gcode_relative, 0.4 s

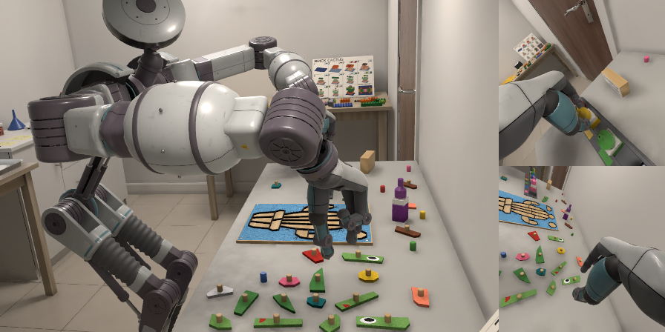R 743 -675 193, 0 0 -100, 62 78 0, 25, tips 21 26 154, 23 89 155, 9 54 93. L 671 274 103, 0 1 -100, -36 -93 -1, 13, tips 22 -34 154, 24 -81 155, 9 -54 93. Base. Camera 766 -1417 557, -21 93 -29, 98 20 -8

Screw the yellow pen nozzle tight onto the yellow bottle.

T2 G91 G1 X0.5 Y1.2 Z-2.3 A-0.2 B0.3 C-26.6 S0.0
T2 M100 (thumb) 2.5 -27.0 -10.5
T2 M100 (index) 4.7 28.9 -11.7
T2 M100 (middle) 0.0 0.2 -3.3
